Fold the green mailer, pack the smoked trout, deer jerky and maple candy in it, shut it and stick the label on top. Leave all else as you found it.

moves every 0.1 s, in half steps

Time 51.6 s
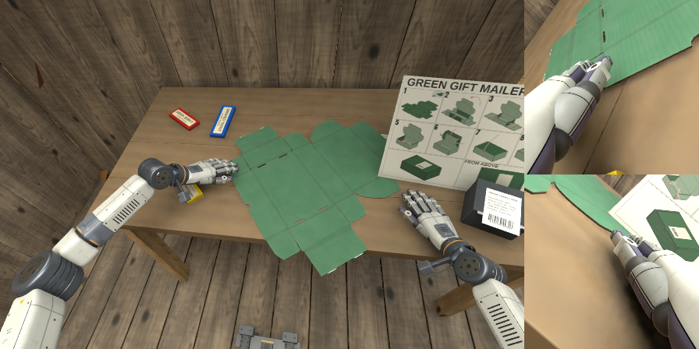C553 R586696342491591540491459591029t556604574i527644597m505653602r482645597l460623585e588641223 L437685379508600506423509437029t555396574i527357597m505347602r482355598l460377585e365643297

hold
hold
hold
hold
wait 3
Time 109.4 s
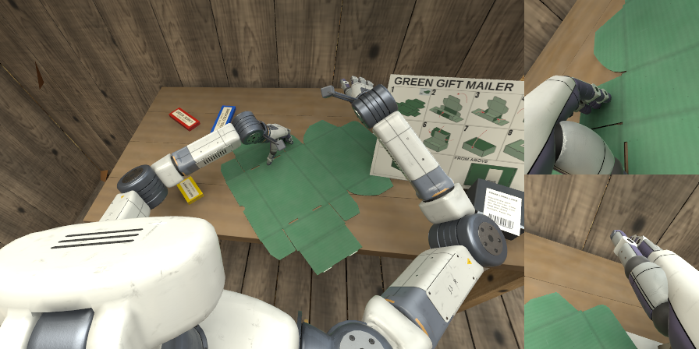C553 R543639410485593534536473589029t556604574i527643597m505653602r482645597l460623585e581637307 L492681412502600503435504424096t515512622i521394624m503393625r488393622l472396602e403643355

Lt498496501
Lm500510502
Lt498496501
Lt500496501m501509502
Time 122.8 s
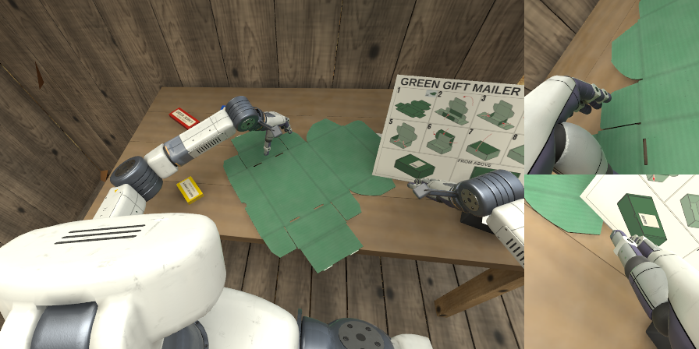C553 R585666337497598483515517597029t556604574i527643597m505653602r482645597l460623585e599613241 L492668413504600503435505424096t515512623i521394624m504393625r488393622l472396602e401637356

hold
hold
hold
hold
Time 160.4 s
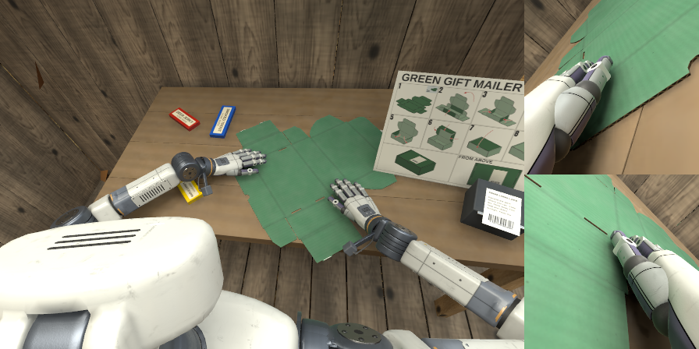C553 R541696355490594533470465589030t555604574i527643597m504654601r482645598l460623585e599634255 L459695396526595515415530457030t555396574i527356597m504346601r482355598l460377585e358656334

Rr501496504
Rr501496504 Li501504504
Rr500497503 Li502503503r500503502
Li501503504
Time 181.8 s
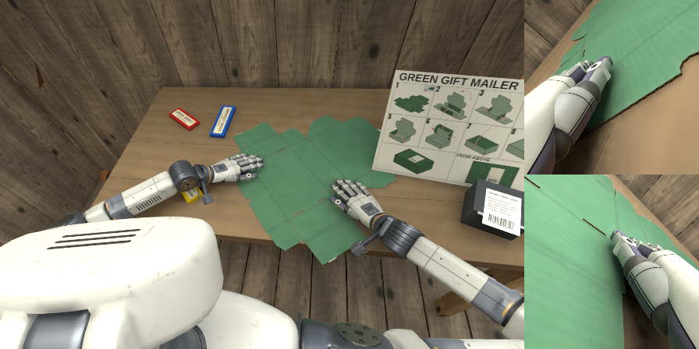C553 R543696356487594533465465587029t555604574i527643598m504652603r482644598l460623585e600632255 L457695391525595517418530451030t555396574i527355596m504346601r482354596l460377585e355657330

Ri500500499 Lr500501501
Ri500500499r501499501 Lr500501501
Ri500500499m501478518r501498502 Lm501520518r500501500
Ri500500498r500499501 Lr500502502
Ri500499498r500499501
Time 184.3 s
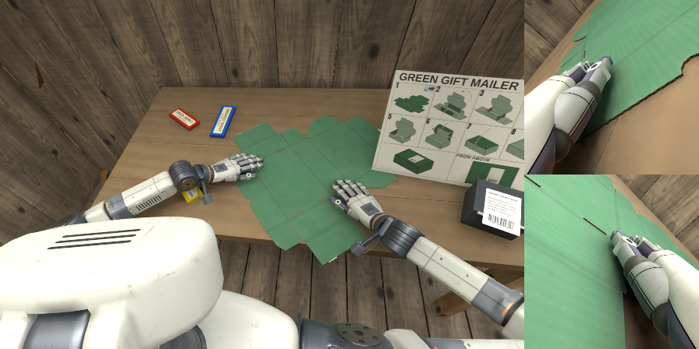C553 R543696356488594533465465587029t555604574i527644597m504653602r482645598l460623585e600632255 L457695391525595517418530451029t555396574i527357597m504347602r483355598l460377585e355657330

Ri500498502
Li499502502
Lm501519517
hold
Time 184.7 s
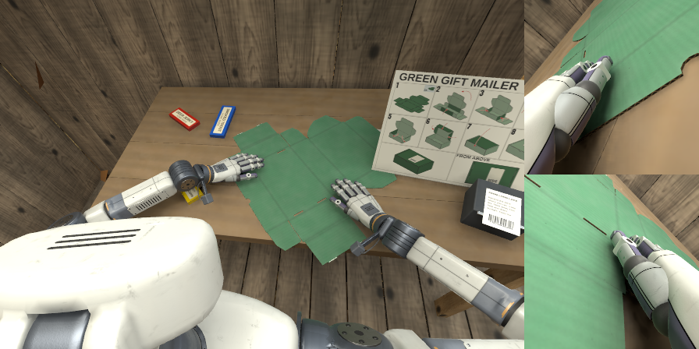C553 R543696356488594533465465587029t555604574i527643597m504653602r482645598l460623585e600632255 L457695391525595517418530451030t555396574i527356597m504347602r482355597l460377585e355657330

Rm501477519
hold
Rr500498502 Lr501500501
Li500503503
hold
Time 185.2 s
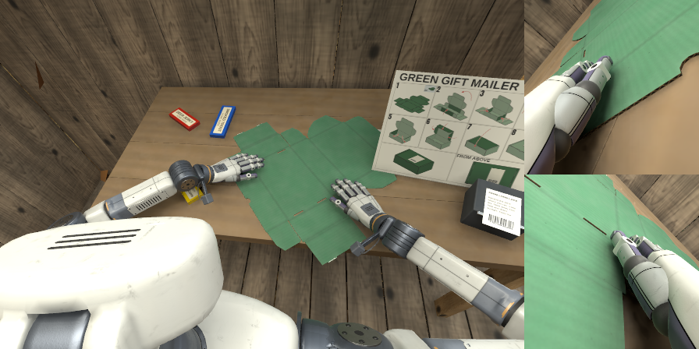C553 R543696356488594533465465587029t555604574i527643597m504653602r482645598l460623585e600632255 L457695391525595517418530451030t555396574i526356596m504346602r482354597l460377585e355657330

Lm501520517
Li500503504
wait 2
Rm501478519 Lr500500499
Rr501499502 Lr499500500
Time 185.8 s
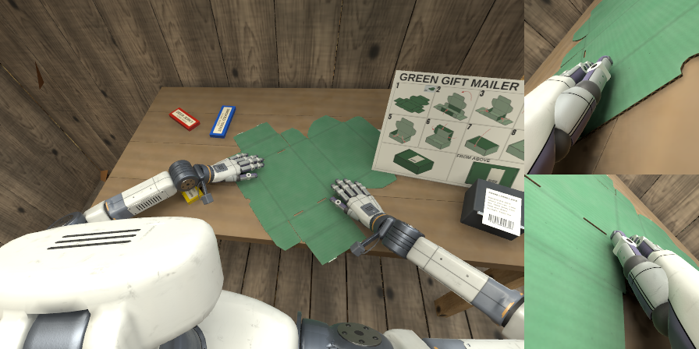C553 R543696356488594533465465587030t555604574i527644596m504653602r482645597l460623585e600632255 L457695391525595517418530451029t555396574i526357597m504347602r483355598l460377585e355657330

Li501502503
Ri500498503 Lr499500499
Rr500497502 Li501502502r500500499
Rr500496503
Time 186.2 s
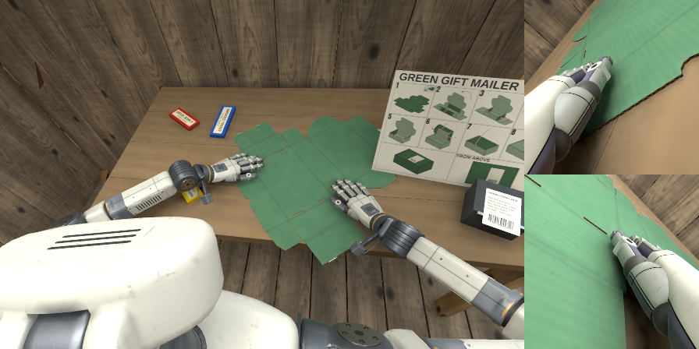C553 R543696356488594532465465587030t555604574i527644596m504654602r483645597l460623585e600632255 L457695391525595517418530451029t555396574i527357598m504347603r482356599l460377585e355657330

Ri499497504m501477520r500498502
Ri499496504r500497503
Ri499495505 Lr500499497
Rr500498502 Li500501500r500499497
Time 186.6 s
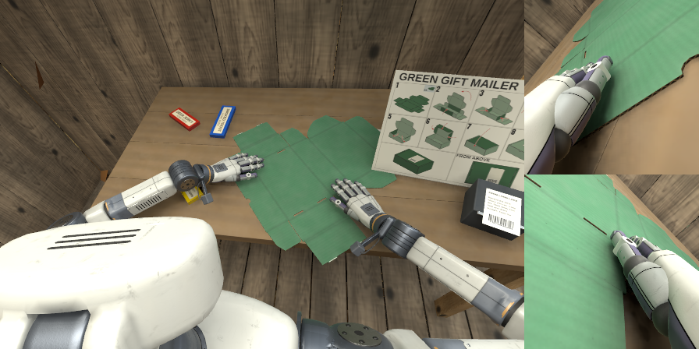C553 R543696356488594532465465587029t555604574i526643597m504653602r482644597l460623585e600632255 L457695391525595517418531451029t555396574i527357598m504348603r482356599l460377585e355657330

Ri500498502m502478519 Li500501500m502518515r500499497
Ri500498502 Li500501500m502517515r500498495
Rm501478518r500498502 Li500501499r500497494
Rr500498503 Li500500498
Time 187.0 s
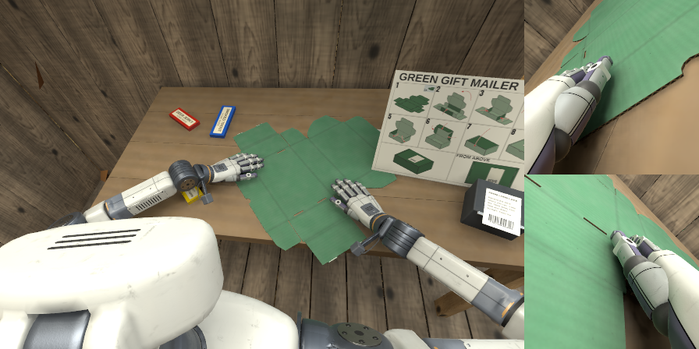C553 R543696356488594532465465587030t555604574i527644596m504654602r482645597l460623585e600632255 L457695391525595517418530451029t555396574i527357598m505347602r482354594l460377585e355657330

Li500499497r500500501
Rr500497504 Li500499496r500502504
Rr500498503 Li500498496m501517516
Li501498495
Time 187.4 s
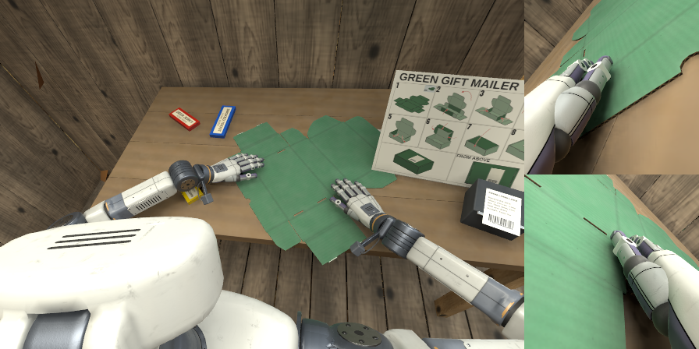C553 R543696356488594533465465587030t555604574i527644597m504653602r482645598l460623585e600632255 L457695391525595517418530451030t555396574i527356595m505346601r482354597l460377585e355657330

Rr500497503 Li500500499
Ri500497503r500494506 Li500502503m501518517
Rr500495504 Li500501502m501518517
Rm502478518r500498501 Li500501503
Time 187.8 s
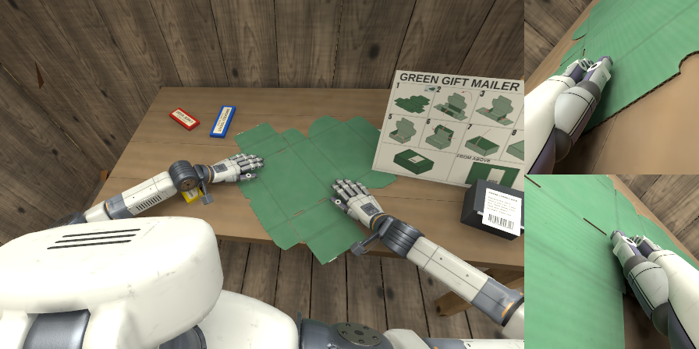C553 R543696356488594533465465587029t555604574i527643597m504653602r482644598l460623585e600632255 L457695391525595517418530451031t555396574i527355594m504345600r482354596l460377585e355657330

Li500499500r500502502
Ri500497503 Li500501502m501519517
Rr500499502 Li499503503r500502503
Ri500497504 Li499502503m501520517
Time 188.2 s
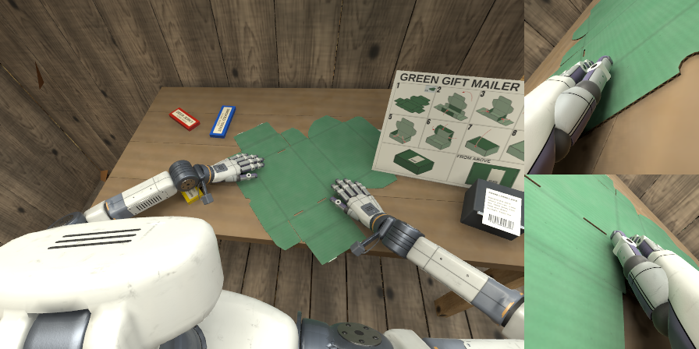C553 R543696356488594532465465587029t555604574i527643597m504653602r482645597l460623585e600632255 L457695391525595517418530451030t555396574i527356595m504346601r482354597l460377585e355657330

Ri500497503r500498503 Li499502503m501520518
Ri500497504 Lm501520517r500501501
Li500502502
Lm501520518
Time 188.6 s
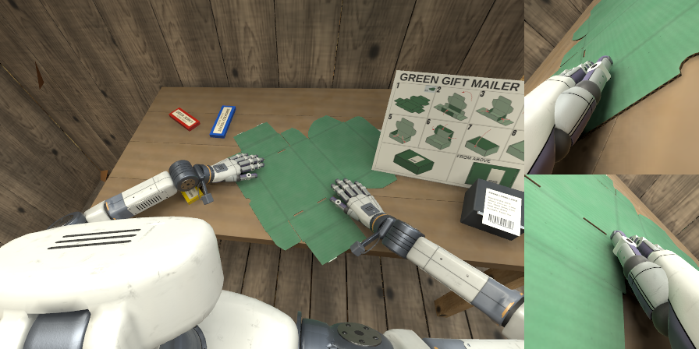C553 R543696356488594533465465587029t555604574i527644597m504653602r482645598l460623585e600632255 L457695391525595517418530451030t555396574i526356596m504346601r482355597l460377585e355657330

hold
Ri500497503 Lr500502502
Li500502502m502521518
Rm501479519 Li500503502
Rr500498502
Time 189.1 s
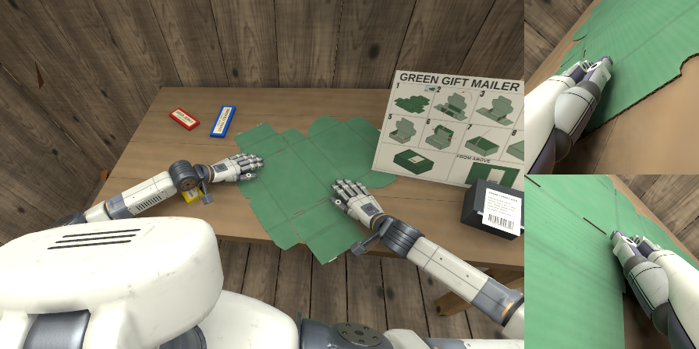C553 R543696356488594532465465587030t555604574i527644597m504654602r482645597l460623585e600632255 L457695391525595517418530451029t555396574i526357596m504347602r482355598l460377585e355657330

Li501503503r501501501
Rm501479518 Li501502502
Rm501478519 Li500503503
Lr500501501
Rm501479518 Li500502503m501520517
Rm501480518
hold
Rm501480517 Li500502502
Rm501479518 Li500501502r499500501
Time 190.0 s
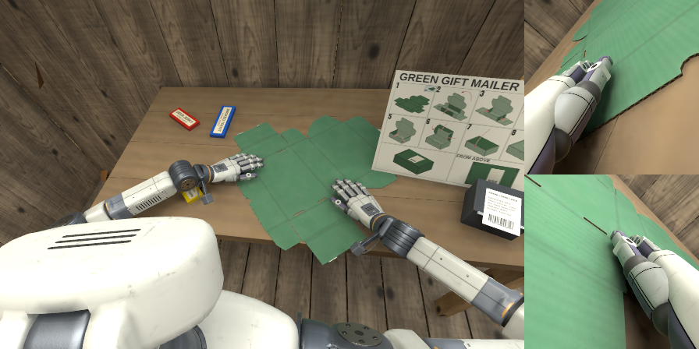C553 R543696356488594532465465587030t555604574i527644596m504654602r482645597l460623585e600632255 L457695391525595517418530451029t555396574i527357597m504347602r483356598l460377585e355657330

Rr500497503
Lm501519517
Li500501501
Lr500501500
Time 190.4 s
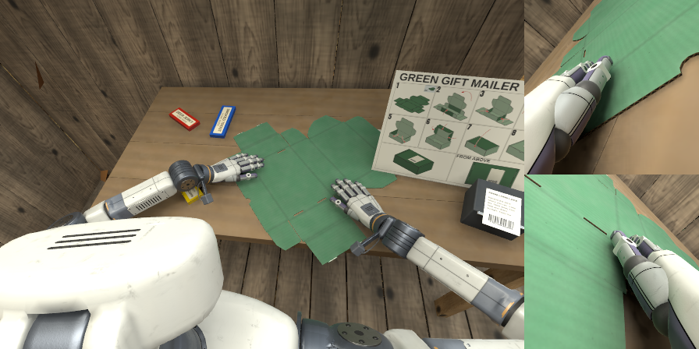C553 R543696356488594532465465587030t555604574i527644596m504654602r482645597l460623585e600632255 L457695391525595517418530451030t555396574i527356596m504346602r482355597l460377585e355657330

Ri500497504m502479518r500497503 Li500501501
Li500502502m501520517
Ri500496504r500497504 Lr501500500
Rm501478518 Li500502502r501499499
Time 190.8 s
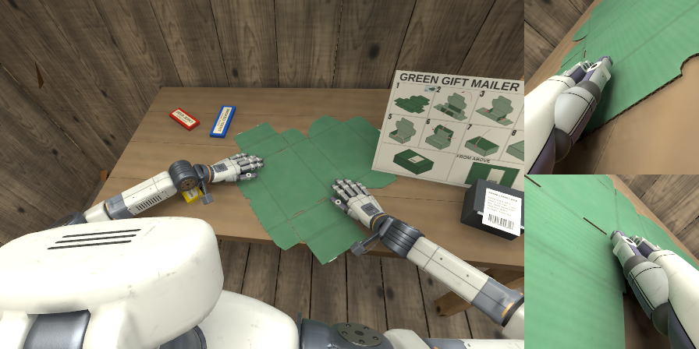C553 R543696356488594532465465587029t555604574i527643597m504653602r482645598l460623585e600632255 L457695391525595517418530451029t555396574i527357597m504347602r482356599l460377585e355657330

Ri500497503 Lr501499498
Rm501479517r500497503 Lm501519516
Lr500500498
Lr500499497
Ri500497504m501478518r500498503 Li500501501r499498496
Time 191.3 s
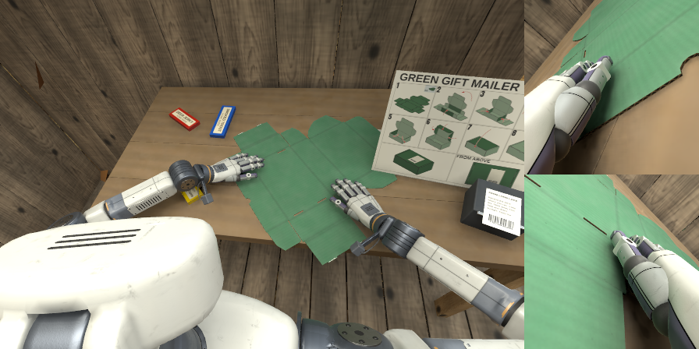C553 R543696356488594532465465587029t555604574i527643597m504653602r482645598l460623585e600632255 L457695391525595517418530451029t555396574i527357597m504347602r483355598l460377585e355657330

Lr499500497
Lm501518516r499499496
Rr500498502 Lr500501499
Ri500496504m502478519r500499501 Lr500500501
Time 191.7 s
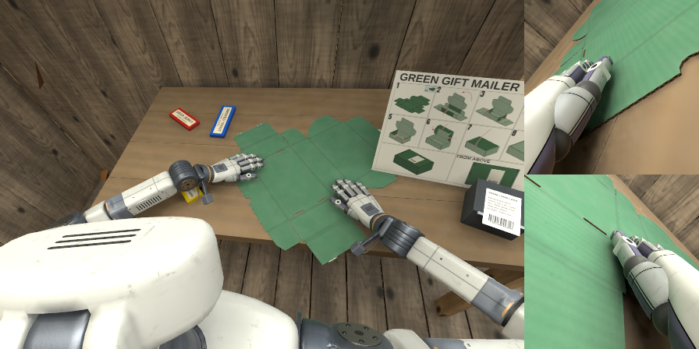C553 R543696356488594532465465587029t555604574i527644597m504653602r482645598l460623585e600632255 L457695391525595517418530451030t555396574i527356596m504346601r482355595l460377585e355657330

Rm502477519r500498502
Ri500497503r500498501 Li500502503
Rm501478519
Rr501497502
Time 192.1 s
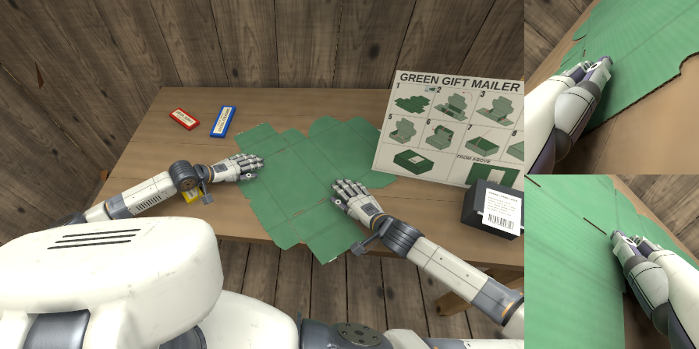C553 R543696356488594532465465587030t555604574i527644597m504653602r482645597l460623585e600632255 L457695391525595517418530451030t555396574i527356596m504346601r482355596l460377585e355657330

Li499502502m501520518r500501501
Rr500499502 Li500501502
Li500502502
Lr500501502
Rr500497503
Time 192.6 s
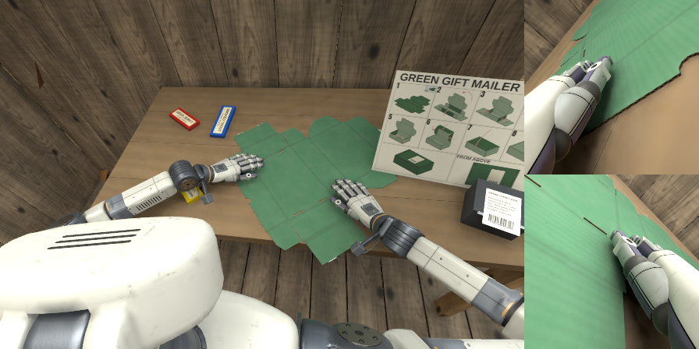C553 R543696356488594532465465587030t555604574i527644597m504654602r482645597l460623585e600632255 L457695391525595517418530451030t555396574i527356596m504346601r482355597l460377585e355657330

Li500503503
Lr501500500
Rr501497504 Lm502520518
Ri500496504
hold
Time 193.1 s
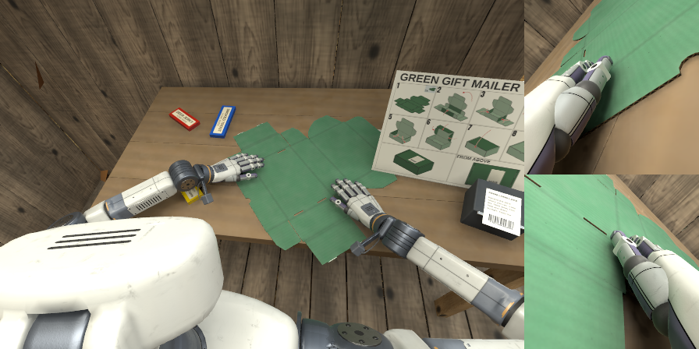C553 R543696356488594532465465587029t555604574i527643597m504653602r483645598l460623585e600632255 L457695391525595517418530451030t555396574i527356596m504346602r483354597l460377585e355657330

Rr500497503 Lm502520517r499500500
Li500503503r499501501
hold
Rr500498503 Li500503504
Rm502478519 Lm501520517
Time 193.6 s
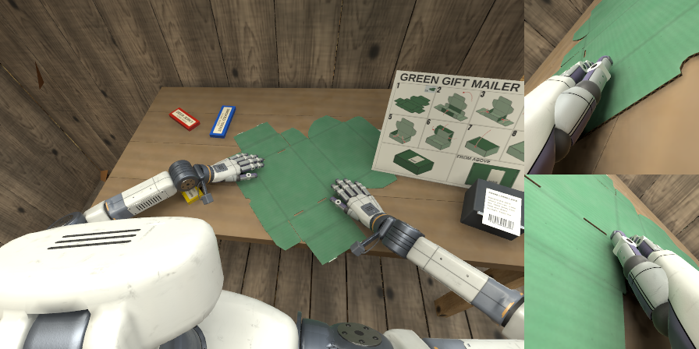C553 R543696356488594532465465587029t555604574i527643597m504653602r482645598l460623585e600632255 L457695391525595517418530451029t555396574i527357597m505347602r482355597l460377585e355657330

hold
Rr501496504 Li500502503
hold
Li500501502
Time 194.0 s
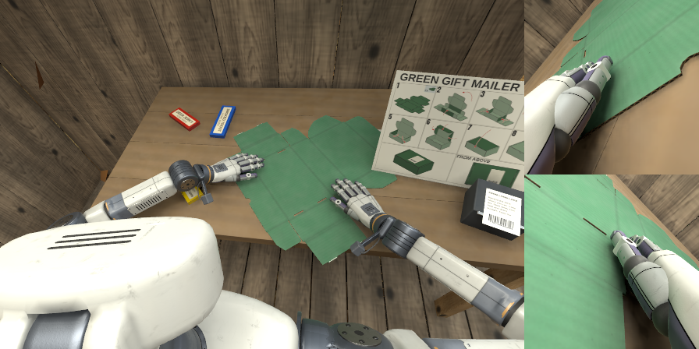C553 R543696356488594533465465587029t555604574i527643597m504653602r483644598l460623585e600632255 L457695391525595517418530451029t555396574i527357597m504347602r482355597l460377585e355657330

Rr500498502 Li500502502
Lm501519516
Li499502503
Li500501501
Rm501478518
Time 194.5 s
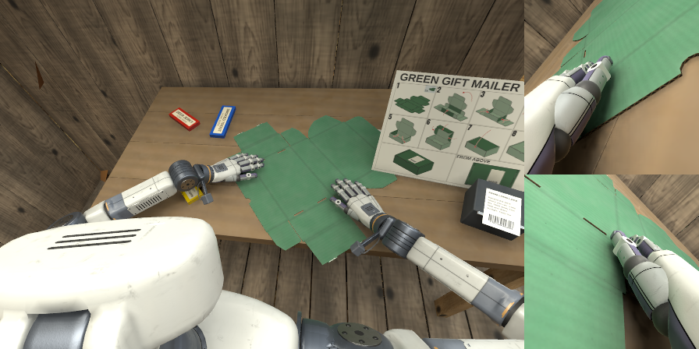C553 R543696356488594532465465587029t555604574i527643597m505653602r483645598l460623585e600632255 L457695391525595517418530451029t555396574i527356597m504347602r482355597l460377585e355657330

Rr500498502 Li500501500
Ri500497504
Li500503502
hold
Ri500497503 Li500502502m501519517
